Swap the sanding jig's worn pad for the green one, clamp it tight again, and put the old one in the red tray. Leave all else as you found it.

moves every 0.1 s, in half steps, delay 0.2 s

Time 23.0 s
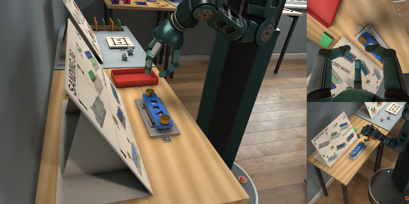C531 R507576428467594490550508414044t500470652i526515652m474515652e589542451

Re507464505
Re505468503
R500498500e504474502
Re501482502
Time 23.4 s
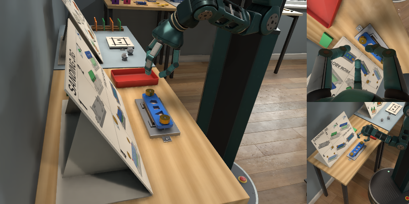C531 R507576428467594490550508414044t500470652i526515652m474515652e591534452

hold
hold
hold
hold
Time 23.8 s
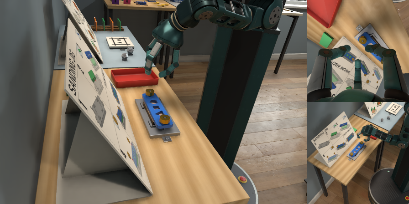C531 R507576428467594490550508414044t500470652i526515652m474515652e591530452

hold
R499502498500506497500
R499506498499512493500
R497510497500520487500
R496516495500526482500
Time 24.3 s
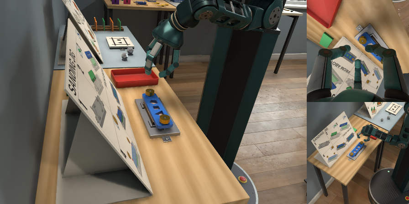C531 R507576428468594491549508413044t500470652i526515652m474515652e591530452

R495518494499530480500
R493518495501532479500
R495518497501532479500
R496518495501532479500
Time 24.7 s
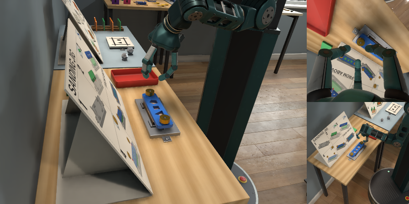C531 R507579427477597495533503406044t500470652i526515652m474515652e583529447

R496524495500532482500
R495528497500530482500
R496538498500524484500
R497544497500518487500t500503500i498499500m502499500
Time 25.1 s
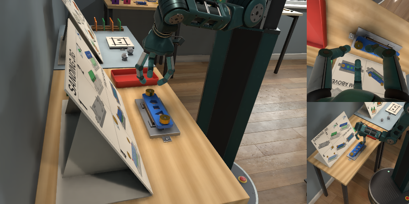C531 R506583426491600499511500401044t500470652i526515652m474515652e572527441

R499542498499510493500t500508500i494496500m506496500
R500530500500504497500t500503500i498499500m502499500
R503516500t500511496i486492495m514492495
Rt500502500i499499500m501499500
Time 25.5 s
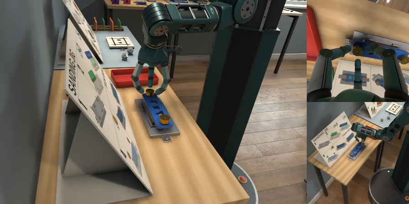C531 R506592426500600500497500400039t500473653i524514652m476514652e564525438

Rt500503501i498499501m502499501
Rt500507498i491495497m508496497
Rt500523487i472484481m528484481
Rt500534476i460477463m540477464
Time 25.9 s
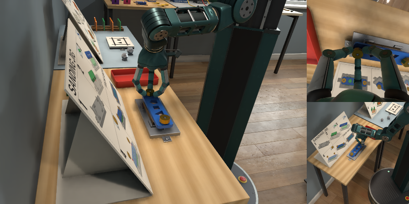C531 R506594426500600500497500400028t500478652i520511652m481511651e563524438

R498500501500494500500t500531479i463479468m536479469
R498498501500462500500t500531479m536479469
R498496501498428501500t500533477i462478466m537479467
R498496501498408501500t500534476i461477463m538478464
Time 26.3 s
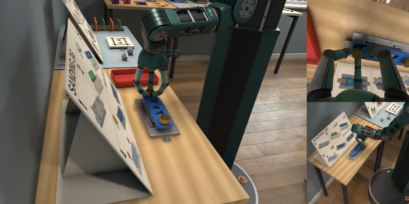C531 R506594426500600500498500400021t500480651i516510650m484509650e564525438

R498496501500406503500
R498496501500406503500m539477463
R498496501500406503500
R498496501498406501500
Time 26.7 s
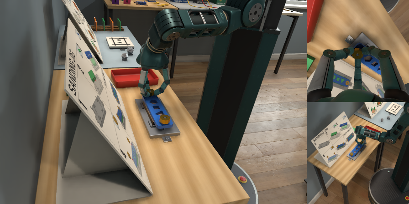C531 R506594426501600500553499415021t500480651i516509650m484509650e573528442

R498496501498406501500
R497496500500406503500
R497496500500412503500t500528483i468481475m531481475
R497496500500442503500t500510496i488493494m512493494
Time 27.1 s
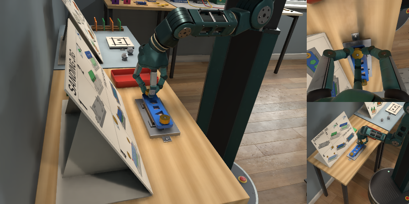C531 R506594426501600500594499467021t500480651i516509650m485509650e582529448

R497496500498476501500t500499500i500500501m500500501
Rt500499500i501500500m499500500
R497498500500510500500t500498499i501500499m499500499
R499500498500542497500i501500499m499500499
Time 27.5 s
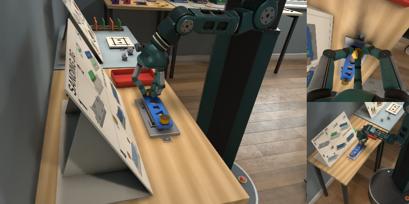C531 R506594426500600500600500510024t500479651i518510651m483510651e586530450

R499502498500576497500t500495500i504502499m496502499
R499502498500598500500t500494502i506504501m494504501
R500502500500610500500i506504501m493504501
R500500500502614499500t500496501
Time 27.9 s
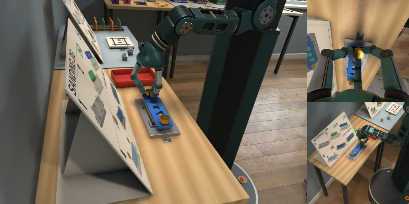C531 R506594426500600500598499482030t500476650i520512651m480511651e584530448

R500500500502616499500i502501501m498501501
R500500500500616497500
R500500500500616497500i501501501m499501501
R500500500500588497500t500506500i496498500m504498500
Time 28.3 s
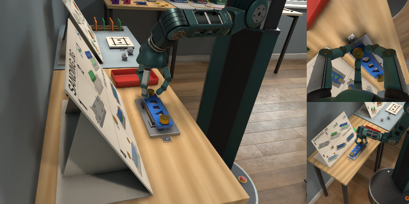C531 R506594426499600499555500417043t500470652i526515652m474515652e574528442

R503500500502546499500t500511500i491495500m509495500
Rt500505499i493496498m507496498
R503498500500500497500t500518492i476486487m524486487
Rt500499500i498499500m502499500
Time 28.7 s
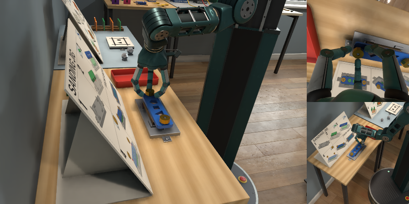C531 R506594426499600500497500400035t500475652i523513652m477513652e564525438

R500500500500496500500t500507498i491495497m508495497
R500500500500466500500t500521490i475485484m525486485
R501500502500424500500t500528484i467481475m532482476
R501500502500396500500t500526485i469482477m529483478
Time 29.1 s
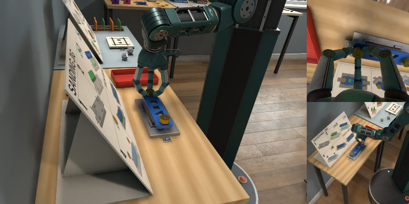C531 R506594426500600500498500400025t500479651i518511651m483510651e564525438

R501500502500386500500t500528483i468481474m531482475
R500498503498384501500t500529482i466480472m533481473
R500498503498384501500t500532479i464479468m535480469
R498498501500388503500t500531480i464479469m535480470
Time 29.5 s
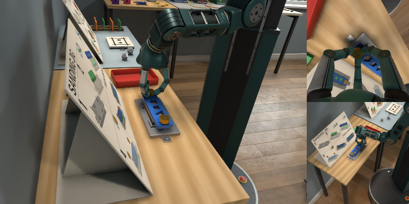C531 R506594426501600500559499419021t500480651i517510651m485509650e574528442

R498498501500396503500
R498498501500414503500t500521488i474485482m525486483
R496498501497448503500t500505498i493496497m506496497
R496498501498478501500t500499500i501500500m499500500
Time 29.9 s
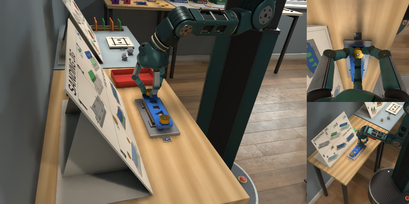C531 R506594426501600501599499486021t500480651i516509650m485509650e584530448

R496498501498496501500t500499500
R497500500500514500500t500498500i501501500m499500500
R497500500499550498500t500498500i501501500m499500500
R499500498499580498500t500494500i506503500m495503500
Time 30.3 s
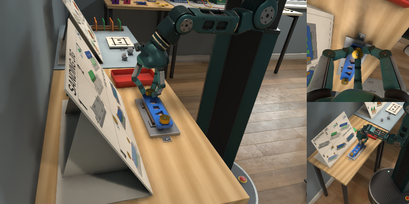C531 R506594426500600500600500510026t500478651i518511651m482510651e586530450

R499500498500600500500t500494501i506504501m493504501
R499500498500610500500t500495501m493504501
R499500498500616500500i503502501m496502501
R499500498502616499500t500498500
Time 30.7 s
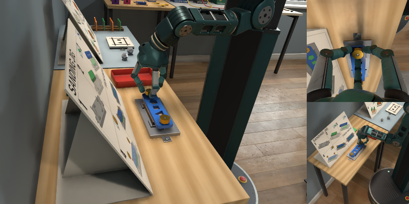C531 R506594426501600499592499461036t500473652i523513651m478513651e582529447

R500500500502616499500t500499500
R500500500500612497500t500501500i499499500m501499500
R500500500500580497500t500507500i494497500m506497500
R500498500500538497500
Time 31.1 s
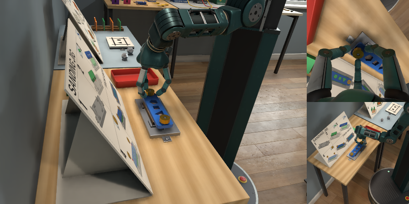C531 R506594426499600500533500406043t500470652i525515652m474515652e570527440

Rt500513495i482490492m518490492
Rt500502500i498499500m502499500
R502500499500496500500i502501501m499501501
R500500500500492500500t500512495i482490491m516491492
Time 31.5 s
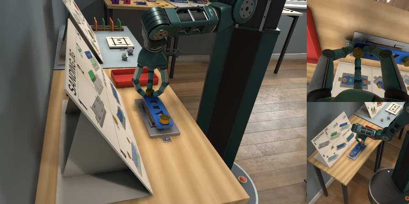C531 R506594426500600500497500400026t500478651i519511652m482511651e564525438

R500502500500458500500t500528484i465480473m534480474
R500500500500416500500t500537474i457475458m542476459
R501498502500392500500t500534476i459476461m540477463
R501498502498386501500t500534477i460477463m539478465
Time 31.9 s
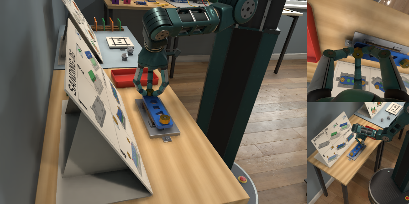C531 R506594426500600500509500400022t500480651i517510651m484509650e565525438

R501498502500386503500m538478465
R500498503500386503500t500533478i461477464
R498498501498390501500
R498498501498398501500
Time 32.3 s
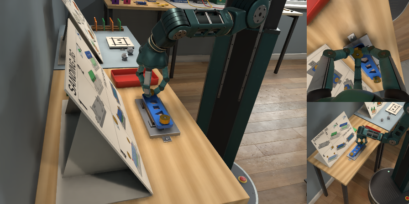C531 R506594426501600500578499437021t500480650i516509650m485509650e578529445

R497498503500420503500t500520490i475486484m524486485
R496498501500456503500t500502499i497498499m503498499
R496498501498484501500t500499500i501500500m499500500
R496498501497500500500t500499500
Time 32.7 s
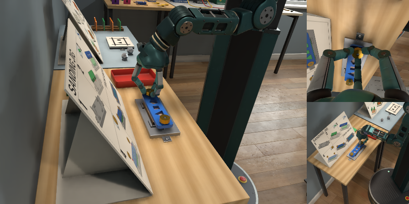C531 R506594426501600501600499503021t500480651i516509651m484509650e585530449

R497500500497522500500t500498499i501500499m500500499
R499500498499556498500i501501499m500500499
R499500498500586500500t500493501i506504500m495503500
R499500498500604500500t500493502i507504501m492504501
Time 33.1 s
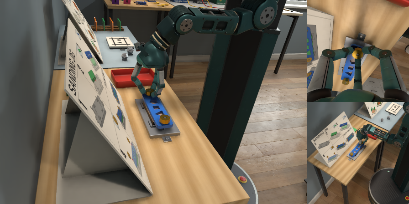C531 R506594426500600500600500504027t500478651i519511651m481511651e586530449

R500500500500612500500
R500500500502614499500i503502501m496502501
R499500498500616497500
R499500498500616497500
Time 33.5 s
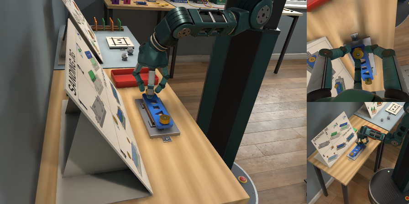C531 R506594426500600499580500439041t500471652i525514652m475514652e579529445

R500500500500608497500t500502500i499499500m501499500
R500500500500572497500t500508500i494496500m506496500
R502500499500532497500t500505500i496498500m504497500
Rt500510496i487492495m513492495
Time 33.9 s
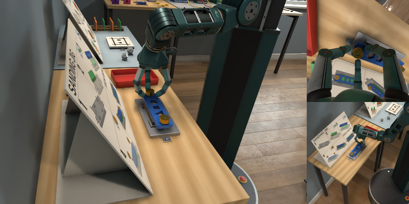C531 R506594426499600500511500401043t500471652i526515652m474515652e566525439

R503500500t500501500i499499500m501500500
Rt500503501i498499501m502499501
Rt500508497i489494495m510494496
R500500500500494500500t500522488i472484482m527484482
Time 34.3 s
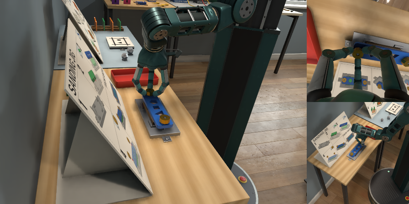C531 R506594426500600500496500400026t500478651i518511651m482510650e563524438

R500500500500462500500i473484481m527485481
R502498499500428500500t500522487i471483479m528484480
R502498499498410501500t500522487i470483478
R502498499500406503500t500526483i466480472m532481474
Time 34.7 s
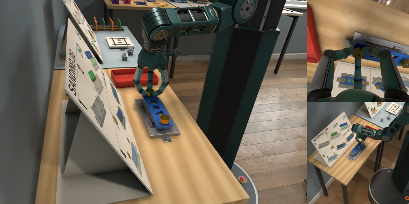C531 R506594426501600500507500400022t500481651i518510651m484509650e565525438

R502498499500406503500t500529480i462478467m536479469
R502498499500406503500t500532477i459476462m539478464
R501496502498406501500i459476461m539478463
R501496502498406501500t500532477i459476460
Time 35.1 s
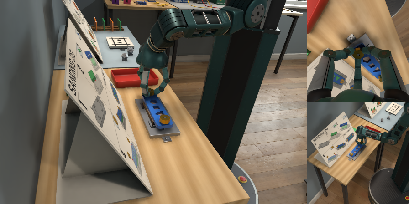C531 R506594426500600500566500425021t500482650i517510650m484509650e575528443

R501496502500406503500
R501496502500412503500t500525485i466480473m532482475
R500496503500442503500t500509496i487492494m512493494
R500496503498476501500t500499500i500500501m500500501
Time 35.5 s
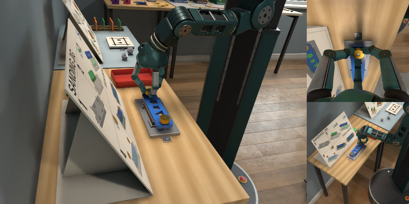C531 R506594426501600500599499483021t500482650i517510650m484509650e584530448

R498496501498496501500t500499500i501500500m499500500
R498498501500508500500t500499499i501501499m499500499
R500500500499542498500t500499499i501501499m499500499
R500500500499576498500t500495500i504502500m496502500
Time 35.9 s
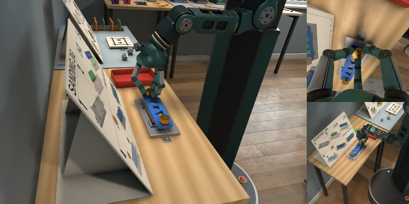C531 R506594426500600500600500510026t500479651i519511652m482510651e586530449

R500500500500598500500t500492502i506503501m493504501
R500500500500608500500t500491502
R499500498500614500500t500495502
R499500498502616499500i502501501m498501501
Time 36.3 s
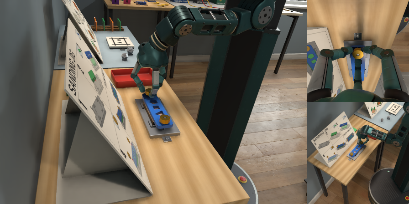C531 R506594426501600499593499464034t500475651i522513651m478512651e582529447

R499500498502616499500
R499500498500614497500
R500500500500588497500t500506500i495497500m504497500
R500498500500546497500t500511500i491495500m509495500
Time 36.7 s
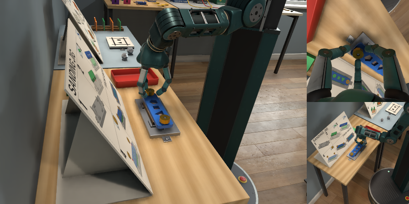C531 R506594426499600499537500407043t500470653i526515652m474515652e571527441

Rt500506498i492495497m508496497
Rt500520491i476486487m525486487
R503500500500496500500t500500501i500500501m502499500
R500500500500494500500t500510496i487493494m510494495
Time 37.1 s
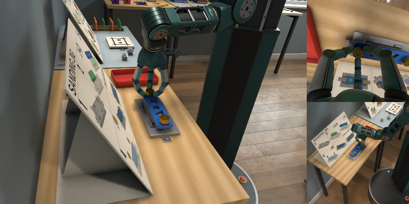C531 R506593426500600500497500400028t500478652i520511652m481511652e564525438

R502500499500468500500t500521489i473484483m524486485
R502502499500426500500t500528483i466480474m531482476
R502500499500396500500t500523487i470483479m527485481
R503500500500384500500t500525486i468481476m529484479
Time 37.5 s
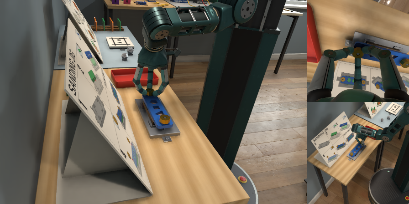C531 R506594426500600500506500400023t500480651i518510651m484509650e565525438

R503498500500382503500t500527484i465480472m531482476
R503498500500384503500t500530481i462478468m534480471
R501498502500390503500m534481472
R501498502498396501500t500529482i463478469
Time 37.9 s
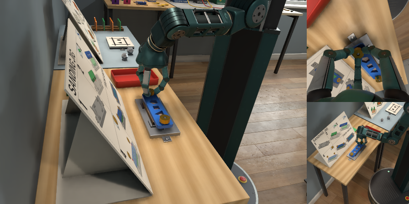C531 R506594426501600500575499434021t500481651i518510651m485509650e577529444

R500498503500412503500t500520489i473484482m524487484
R500498503500446503500t500505498i493496497m506496497
Rt500499500i501500500m499500500
Rt500499500
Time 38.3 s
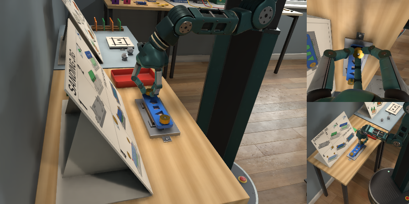C531 R506594426501600500600499500021t500481651i518510651m485509650e585530449

R498500501500514500500t500499500i501501500m499500500
R500500500500548500500t500498500i501501500m499500500
R500500500500580500500t500493500i506503500m495503500
R500500500500600500500t500491500m492504500
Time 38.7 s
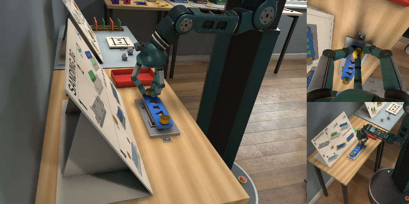C531 R506593426500600500600500506026t500479651i519511652m482510651e585530449

R499500498500610500500t500494500m493504501
R499500498500614500500t500497501i503502501
R499500498500616500500t500500501m498501501
R499500498500616497500
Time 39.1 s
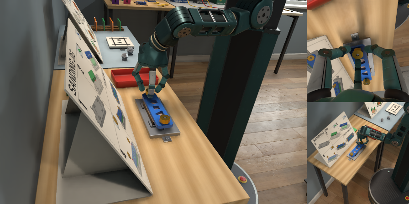C531 R506594426500600500582500443041t500470651i525514652m476514651e579529446

R499500498500612497500i499499500m500500501
R499498498500580497500t500506500i494496500m505497501
R500498500500538497500t500511500i491495500m509495500
Rt500509497i489494496m510494496
